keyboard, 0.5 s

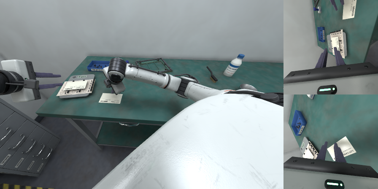R -180 424 442, -35 83 44, 51 56 -65, 28. L -390 301 371, -1 61 79, 9 79 -61, 28. Camera 466, 0 73 68, 100 0 0

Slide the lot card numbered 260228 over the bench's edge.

R> f8
